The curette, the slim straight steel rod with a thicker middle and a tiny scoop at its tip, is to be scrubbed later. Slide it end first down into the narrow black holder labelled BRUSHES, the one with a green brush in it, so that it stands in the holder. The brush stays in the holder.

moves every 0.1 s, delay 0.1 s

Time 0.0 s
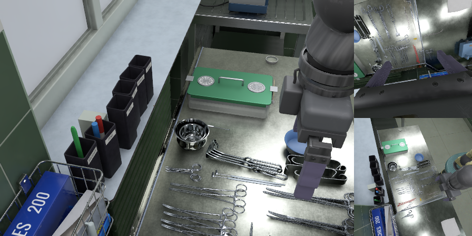C541 R541592332501600500477501403110e618527344

hold
R499502505
R497506512500500501492
R494512523
R491518534501501502494
R488523542501501502500
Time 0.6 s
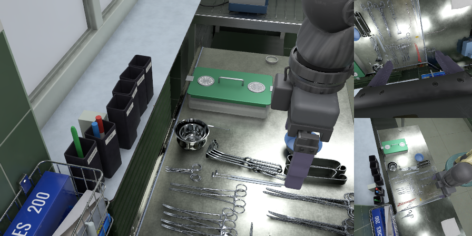C541 R540596339500600501476500403096e618527346

R488524545501500502494
R487525546500500503500
R487525547500501503493
R488525547501501502500
R488525547501501502494
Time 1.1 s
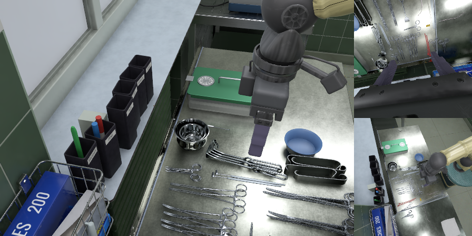C541 R533609364495600501475500403083e612529351

R487525546501501503500
R487525547501501503494
R488525547501501503500
R487525547501501503494
R487524546
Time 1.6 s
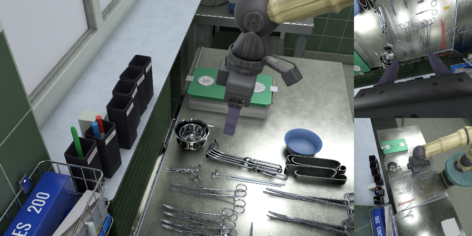C541 R527623389491600503474500404065e601534359

R488524547501500502493
R488525547501500503500
R488525547501501503494
R487525546501501503500
R487525546501501503494
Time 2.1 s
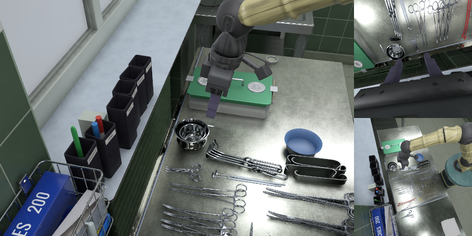C541 R520637414487599504473500404052e589544373

R488525547501501503500
R488525547501501503494
R488525546
R487525546501500502494
R488526545501501503500
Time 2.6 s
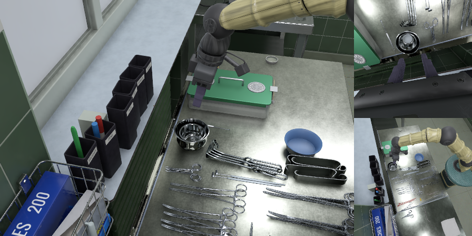C541 R513651439483598505472500404034e580560390

R489528544501501503496
R490531540
R490535535500501502500
R492538529
R494541524501500502500
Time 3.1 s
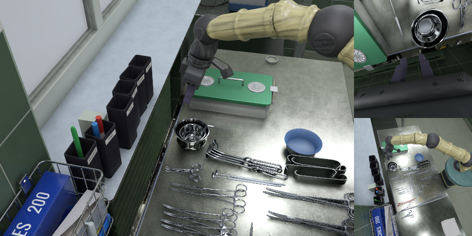C541 R508668461480598506470500405030e575583406

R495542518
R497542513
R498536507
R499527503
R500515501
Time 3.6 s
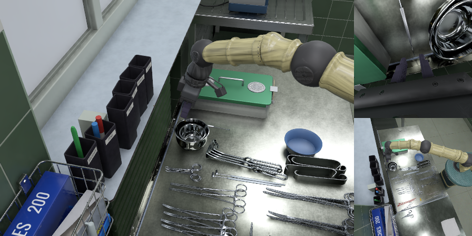C541 R506689468479598506471500404030e573606413

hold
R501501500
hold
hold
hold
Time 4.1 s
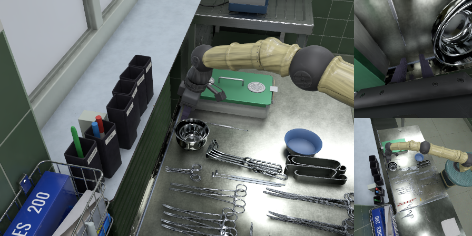C541 R506692468479597507471500404030e573609414

R504499499499501498500
R509500499499501496500
R516502498498500494500
R521503498497500491500
R523504498497500490500
